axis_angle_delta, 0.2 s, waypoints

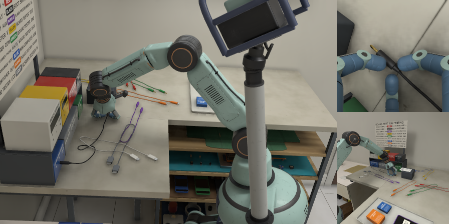R 563 -95 855, 14 -52 -84, -21 81 -54, 19, tips 0 -18 133, 15 7 132, -15 7 131. Base. Camera -55 1137 1683, 24 -83 -51, -95 -31 6

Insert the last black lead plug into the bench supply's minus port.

position: 0.1 -0.3 -0.6; rotation: -0.84 0.43 -0.35 0.4; gripper: 2.1; thumb: 0.0 0.0 0.0; index: 0.1 0.3 0.1; middle: -0.1 0.2 0.1
base: 0.0 0.0 0.0
